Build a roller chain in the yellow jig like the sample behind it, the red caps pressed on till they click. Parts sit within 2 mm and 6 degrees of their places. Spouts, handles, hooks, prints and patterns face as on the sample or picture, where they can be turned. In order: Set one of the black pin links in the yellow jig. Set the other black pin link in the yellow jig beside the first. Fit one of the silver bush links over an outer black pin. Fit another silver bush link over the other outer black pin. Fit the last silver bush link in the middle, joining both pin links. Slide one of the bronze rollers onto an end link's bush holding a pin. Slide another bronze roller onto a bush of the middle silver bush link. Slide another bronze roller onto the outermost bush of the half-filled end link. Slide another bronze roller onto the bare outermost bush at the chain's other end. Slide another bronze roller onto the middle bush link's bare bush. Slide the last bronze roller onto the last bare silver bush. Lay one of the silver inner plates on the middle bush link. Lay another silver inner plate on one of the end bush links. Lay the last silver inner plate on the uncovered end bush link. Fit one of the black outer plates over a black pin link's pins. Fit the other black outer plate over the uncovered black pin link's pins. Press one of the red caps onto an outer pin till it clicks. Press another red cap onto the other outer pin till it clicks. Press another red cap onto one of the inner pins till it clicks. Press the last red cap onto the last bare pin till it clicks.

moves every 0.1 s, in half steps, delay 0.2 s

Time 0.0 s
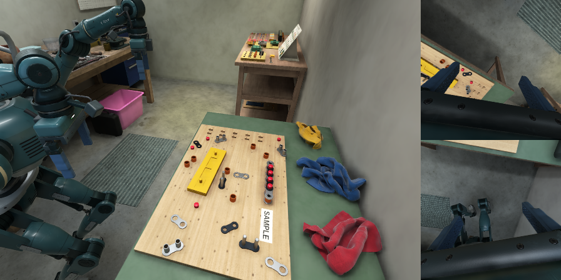C536 R420589350499600500512500401110e360550310 L436573459500600501487499599110e369549474

hold
R500496500 L500496500
R500486500e500486500 L500486500e500486500
R500472500e500470500 L500472500e498470502
R500460500e500460500 L500460500e500458500
R500450500e500456502 L500450500e504460494
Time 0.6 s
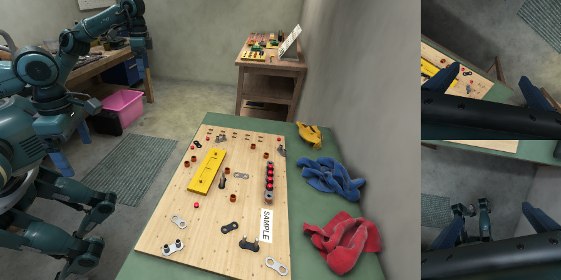C536 R420585350499600500512500401110e360547310 L436570459500600501487499599110e369546474

R500448500e500454504 L500448500e506462492
R500454500e500458502 L500454500e504462496
R500460500e500460500 L500460500e502460500
R500460500e500460500 L500460500e500460500
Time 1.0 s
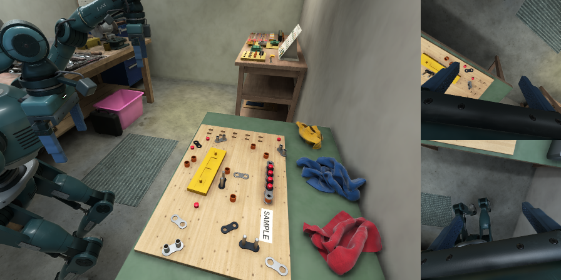C536 R420575350499600500512500401110e360537310 L436559459500600501487499599110e370537473

R500462500e500460498 L500462500e500458502
R500460500e500458500 L500460500e500458500
R500460500e500458500 L500458500e500458502
R500460500e500458500 L500458500e500458500
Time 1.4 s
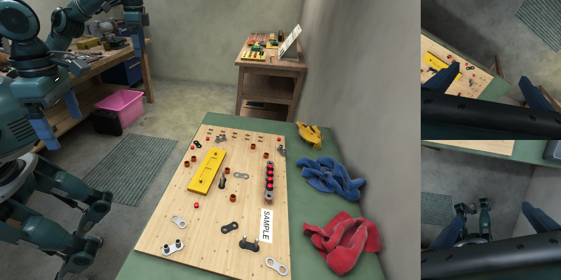C536 R420566350499600500512500401110e360529310 L436551459500600501487499599110e370529473

R500458500e500458500 L500458500e500458500
R500458500e500458500 L500460500e500458500
R500462500e500460498 L500464500e498458504
R500472500e500464494 L500472500e493454510
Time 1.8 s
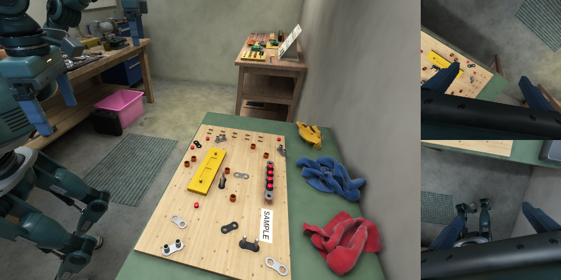C536 R420557350499600500512500401110e360520310 L436542459500600501487499599110e370520473

R500486500e502478496 Le494470508
L500496500
hold
hold
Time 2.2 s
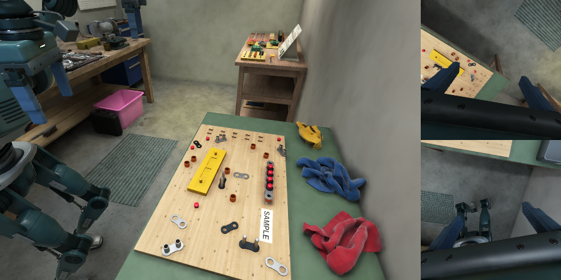C536 R420554350499600500512500401110e360515310 L436538459500600501487499599110e369514474

hold
B501500499
B506502497
B514504493
B524506488
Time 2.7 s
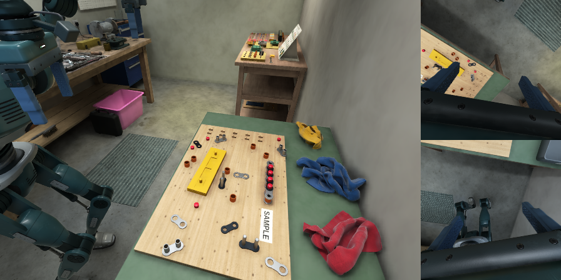C536 R420554350499600500512500401110e360515310 L436538459500600501487499599110e370514474

B534508483
L504502500 B542511478
B549513474
B555514472
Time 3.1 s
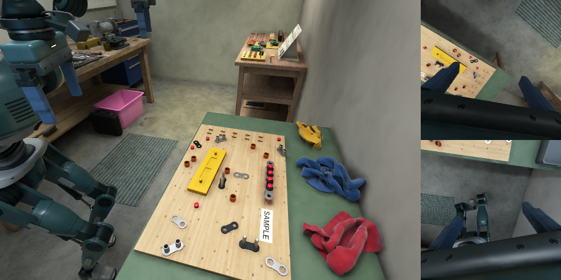C536 R429553350500600500508500400110e368515313 L449538458500600501491499600110e386514476

B560514470
B564515467
B567516465
B568516465
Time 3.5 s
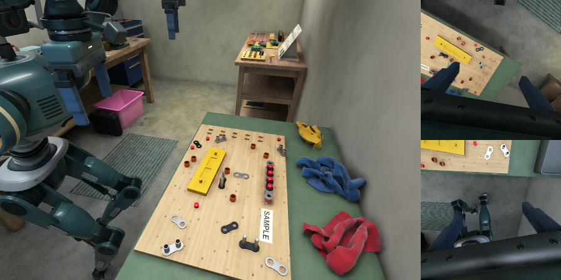C536 R447554349500600500499500400110e384515317 L476538455500600501500499600110e416514478

B568516465
B567516465
B564516467
B560515469
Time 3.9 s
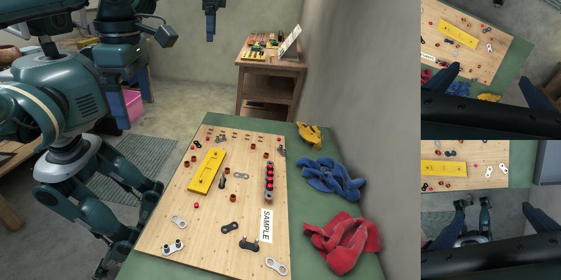C536 R468554345499600500489500401110e402515320 L508538448500600501510499599110e451514477

B556513471
B548512475
B541510479
B533509483
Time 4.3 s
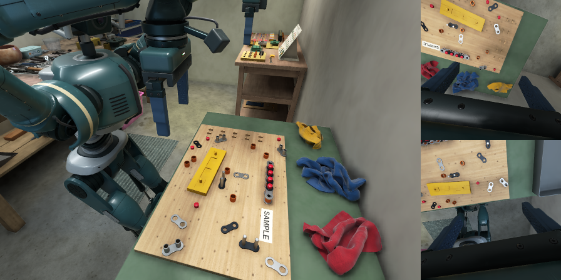C536 R486554340499600500480500402110e417515321 L536538439500600501519499598110e479514474

B525506487
B515504492
hold
hold
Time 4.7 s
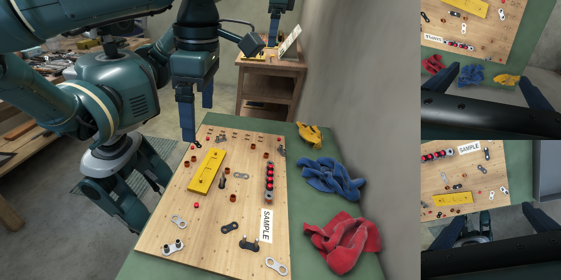C536 R495554337499600500475500403110e424515321 L549538433500600501524499597110e492514471

hold
hold
hold
hold
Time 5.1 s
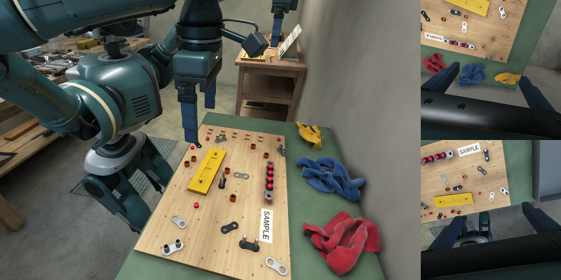C536 R495553337499600500475500403110e424515321 L549538433500600500524499597110e492514471

hold
hold
R500500498
R498498494500504498500
R493494486500508496500
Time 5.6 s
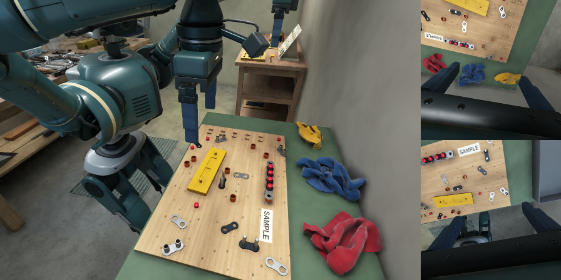C536 R495554337499600500475500403110e424515321 L549538433500600500524499597110e492514471

R491490478502512494500
R488488473502516492500
R484486467504520492500
R480484461503524490500
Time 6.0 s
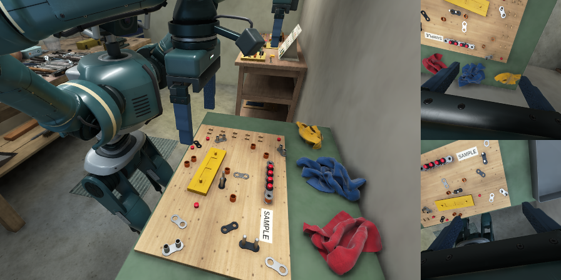C536 R494552333504600501467502406110e420516319 L549538433500600500524499597110e492514471

R477484453505528488500e457512486
R475484449505530486500e453516487
R471484447507532486500e451522483
R467488444511534485500e449530479
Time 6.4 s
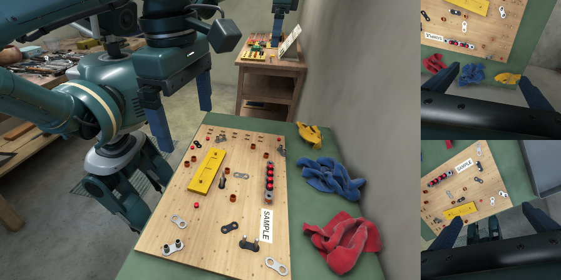C536 R489548323513599503449509414110e411519316 L549538433500600500524500597110e492514471

R465492442513538483500e447536477
R465498442515538483500e449544477
R467502442517538483500e451550477
R469508444521540483500e457556474
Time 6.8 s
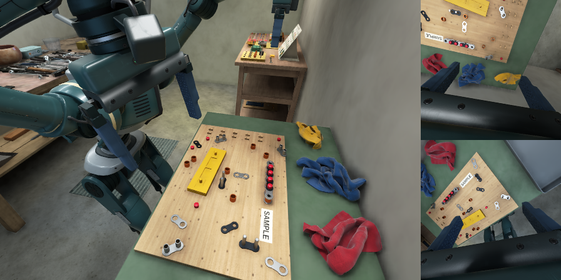C536 R482547311526596507430524432110e400527311 L549538433500600500524500597110e492514471

R471514447523540485500e461562474
R475520453525536485500e469568474
R484524459527534487500e477572475
R494528464529532486500e489574475
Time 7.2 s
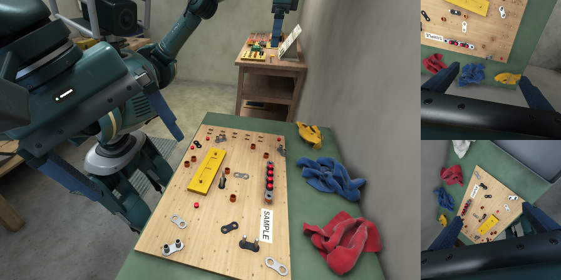C536 R476550300540591513419542459110e392540306 L549538433500600500524500597110e492514471

R506534472531530488500e501578474
R519540481534528490500e513574475
R532546490534524496500e521572479
R544552502536518500500e537570478
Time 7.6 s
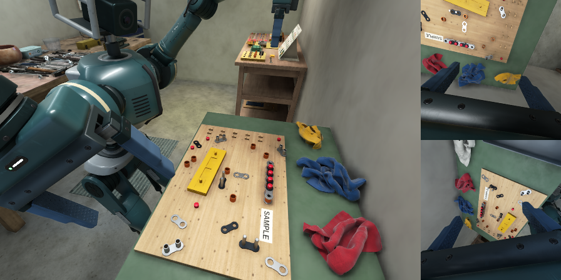C536 R477557294552582523417555490110e391557300 L549538433500600500524499597110e492514471

R557560511534514506500e549562481
R563568523531510510500e555554485
R568572530527506517500e557542489 Le500498502
R566568538521502519500e560532491
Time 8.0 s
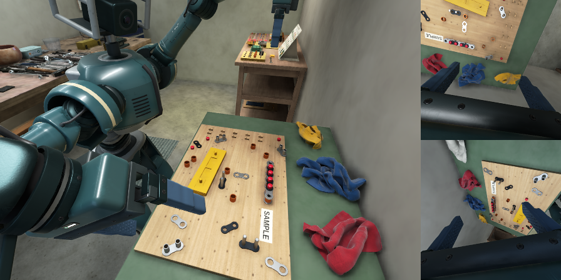C536 R488569297553576537416552513110e401570296 L549538433500600501524499597110e492514471

R569568548517500521500e568524492
R567568554513500523500e564516497
R559560553509500524500e560504499
R555554557505498522500e564500503
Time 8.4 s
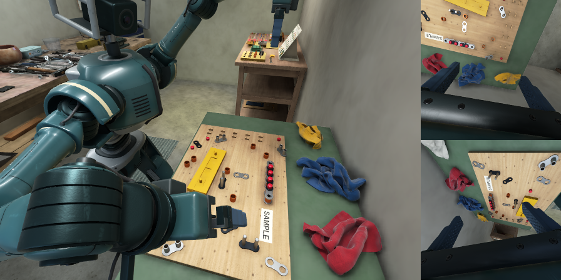C536 R502583306541578547409537519110e414576295 L550538433500600501524499597110e492514471

R551550557501498522500e564496505
R547546556497498522500e560488507
R541540554493500522500e559482509
R537536550489500521500e555476511 Le500500502
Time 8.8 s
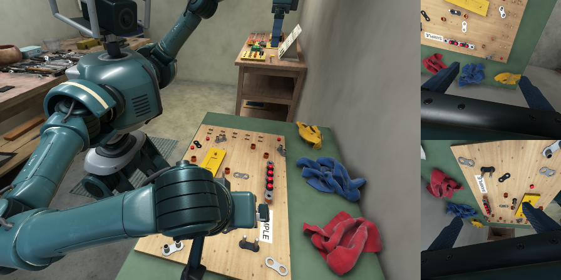C536 R513594319527583548404520518110e428575296 L549538433500600501524499597110e492513471

R532534542485500519500e551472513 Le500504500
R528530535483502517500e549472515
R523524527483504515500e543470516
R519520521483504515500e535466516
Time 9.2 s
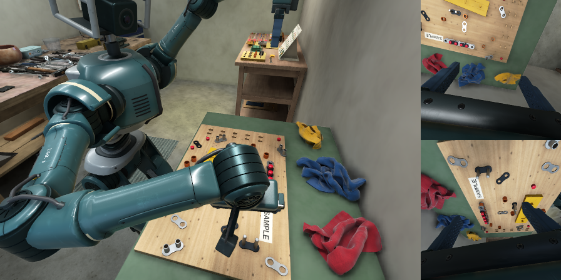C536 R520601328514591539402508517110e439569299 L549538433500600500524500597110e492514471

R515518515481504513500e531464516
R515516509479504511500e531462518
R512512503480506509500e525466517
R510508497480506507500e521466517
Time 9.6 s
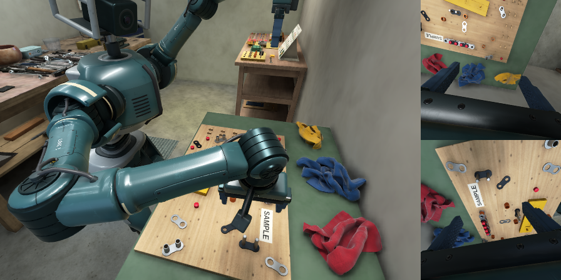C536 R524605331506597525402501520110e447562303 L549538433500600501524499597110e493514471

R508506494482506507500e515468515
R506502494482506505500e515470515
R506500492484506505500
R503500490486506503500e511478511
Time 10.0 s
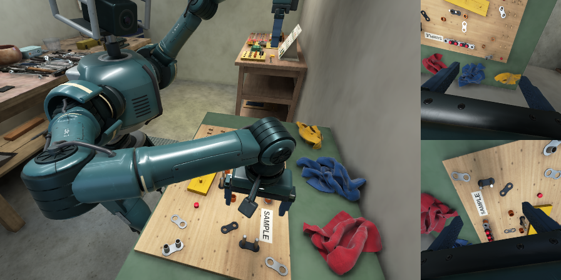C536 R525607330502599512403499524110e451555306 L549538433500600501524499597110e493514471

R503500490488504503500e509476512
R502498494490502503500e507482510
R502498494492502502500
R500500496496502500500
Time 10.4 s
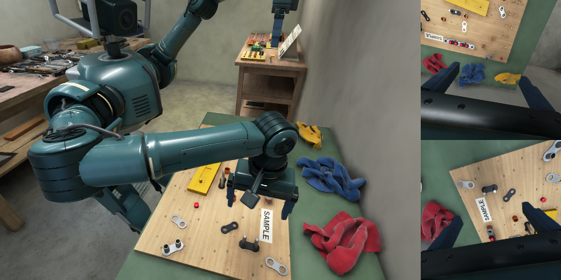C536 R526606328500600502404500527110e453551308 L549538433500600501524499597110e493514471

R500500498498502500500
hold
hold
hold
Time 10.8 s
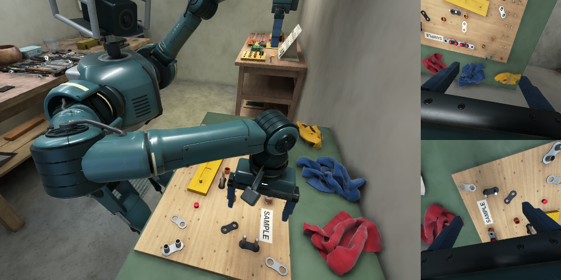C536 R526606328500600500404500529110e453550309 L549538433500600501524499597110e493514471

R500504500500500500460 L496510494500500500460
R500510500500500500460 L489524487500500500460e499494522
R500518500500500500460 L481544477500500500460e504498538
R500526500500500500460 L472564465500498500460e510504542
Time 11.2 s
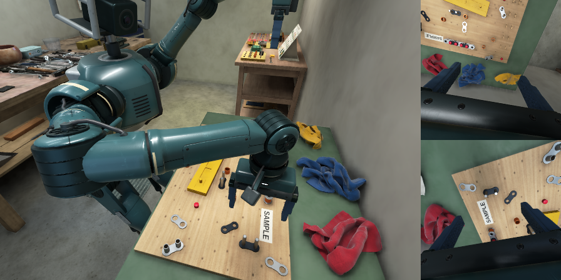C536 R526607328500600500404500529097e453550309 L548540431500600501524499597097e492513473

R500538500500500500465 L466578456500498500465e508504534
R500544498 L461582452
R500550498 L461586452e513510513
R500552500 L461588452e516516505
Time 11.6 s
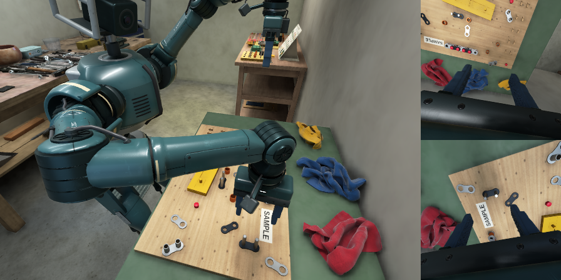C536 R526614328500600500404500529061e453553308 L542556423500600501523499597061e494514480

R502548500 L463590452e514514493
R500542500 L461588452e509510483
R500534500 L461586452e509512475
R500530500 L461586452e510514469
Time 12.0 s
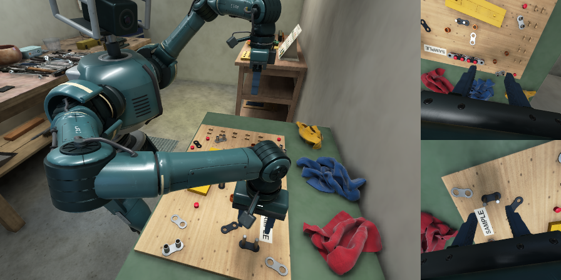C536 R526625328500600500404500529053e454557308 L533575413500600501523499597053e497517478

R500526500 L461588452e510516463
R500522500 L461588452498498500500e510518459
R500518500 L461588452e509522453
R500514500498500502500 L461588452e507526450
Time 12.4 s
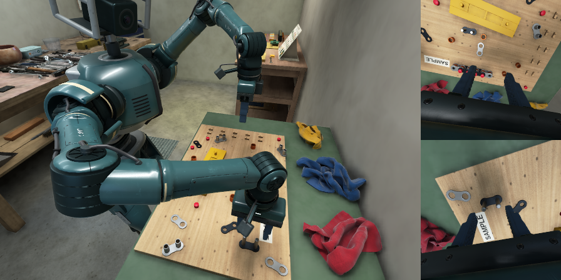C536 R526630328500600500404500528053e455559307 L525594403500600501523499597053e499520471

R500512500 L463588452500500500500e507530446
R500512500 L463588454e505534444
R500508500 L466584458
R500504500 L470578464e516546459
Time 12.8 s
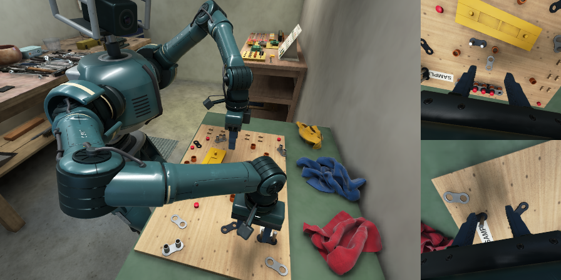C536 R526633328499600499404499528053e456560308 L517613393500600501523499597053e500526459

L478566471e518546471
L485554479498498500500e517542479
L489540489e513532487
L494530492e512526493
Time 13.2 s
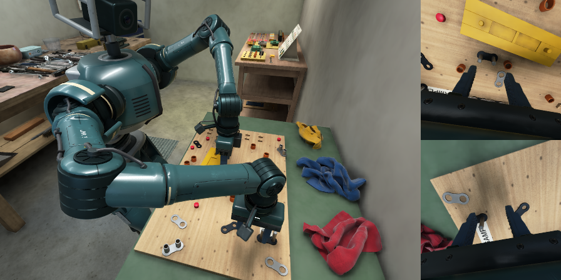C536 R526634328499600499404499528053e456560308 L512627386500600501522499598053e503536451

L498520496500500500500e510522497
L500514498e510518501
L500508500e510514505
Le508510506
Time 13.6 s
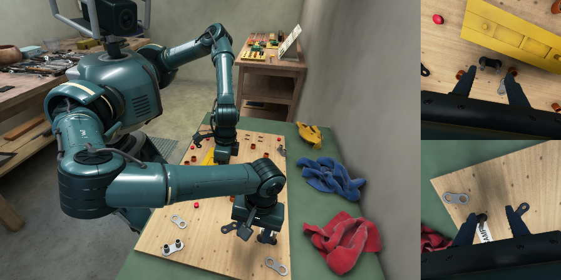C536 R526634328499600499404499528053e456560308 L511632385500600500522500598053e506541451

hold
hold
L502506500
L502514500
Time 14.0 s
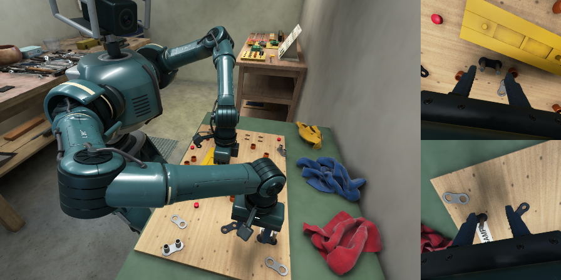C536 R526634328499600499404499528053e456560308 L511633385500600500522500598053e507542451

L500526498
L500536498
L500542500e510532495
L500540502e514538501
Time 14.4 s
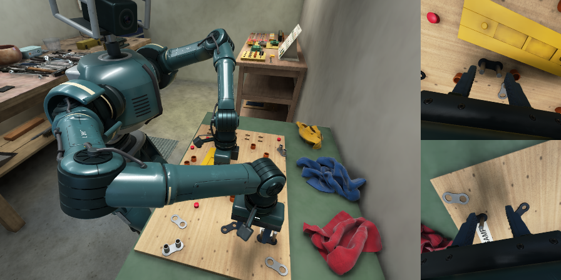C536 R526634328499600499404499528053e456560308 L511638385500600501522499598053e507545450

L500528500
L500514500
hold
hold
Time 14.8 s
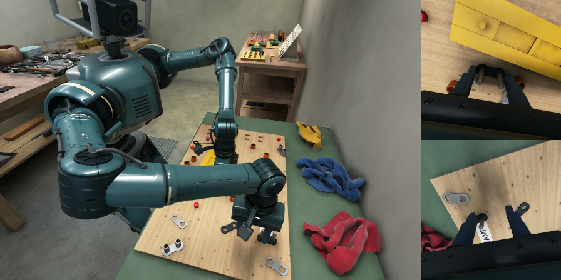C536 R526634328499600499404499528053e456560308 L511644385500600500522500598053e509551450

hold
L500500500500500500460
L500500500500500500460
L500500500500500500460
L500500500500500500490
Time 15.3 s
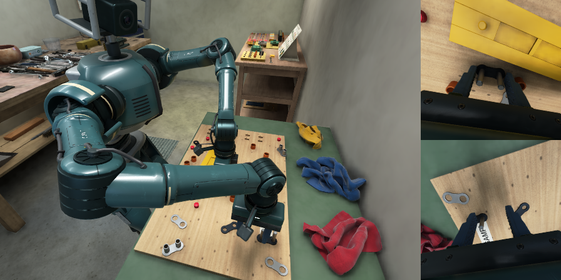C536 R526634328499600499404499528053e456560308 L511644385500600500522500598043e509551450

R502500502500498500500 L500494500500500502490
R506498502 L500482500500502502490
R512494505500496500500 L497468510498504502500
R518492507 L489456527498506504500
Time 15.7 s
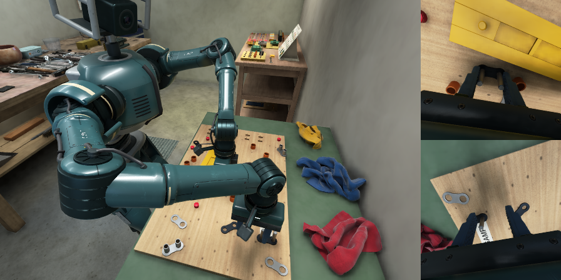C536 R526634328499600499404499528053e457560308 L511643385499600501522500598041e509550450

R527490511500496500500 L483456547498506504500
R531488512500496500500 L474466568498506504500
R533488514500496498500e527490523 L470478574498506504500
R531490512500496498500 L474484570496506506500
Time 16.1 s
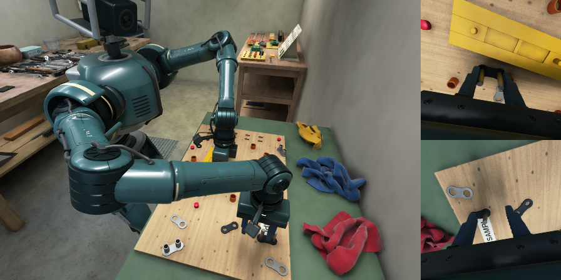C536 R531632330499600499403499525053e461560311 L508635392497600499526502597041e511543461

R527494511 L477492557498506506500
R522502507500496500500 L482506543498508506500e504492536
R516506505 L487516527498508504500e505502520
R510510503500496500500 L493520514498506504500e507512510
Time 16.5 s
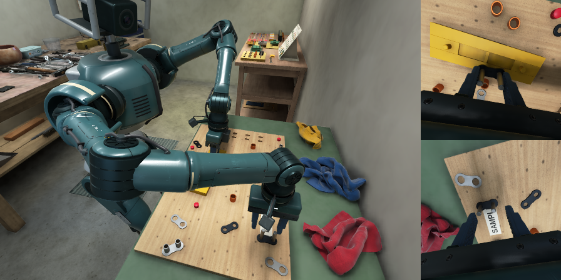C536 R537630332500600499403500523053e466559316 L502632406493600497530505595041e512539473

R504512504 L496520506498504504500
R502512502 L500516502
R502510500 L500510500
L500506498
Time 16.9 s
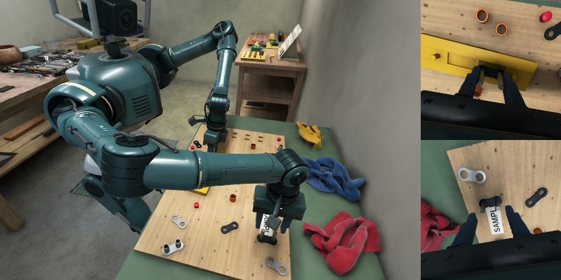C536 R539632333499600499402500520053e468561317 L501636409490599496534507594041e513541474

R500502498
hold
hold
hold
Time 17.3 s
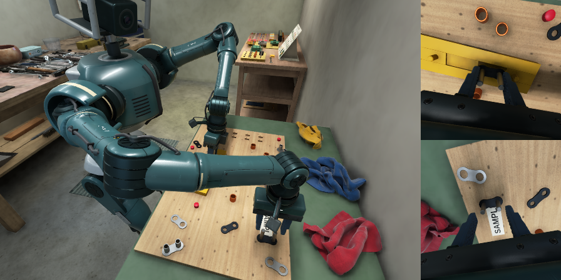C536 R539633333499600499402500520053e468561317 L501638409490599496534507594041e513542474

R500506500 L500504500500502500500
R500512498500502500500 L500510500
R500526498 L500512502
R500536498 L500508502
R498542500 L502504502502502500500
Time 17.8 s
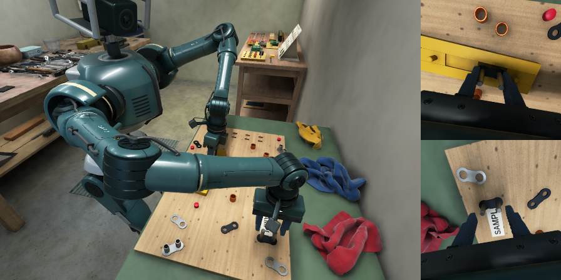C536 R539635332500600499402500521053e468563317 L501639409490599496535507593041e514543473

R500540500 L502504502502504500500
R500528500 L502504500502504496500
R500514500 L500504500504500492500
L500504500505498488500
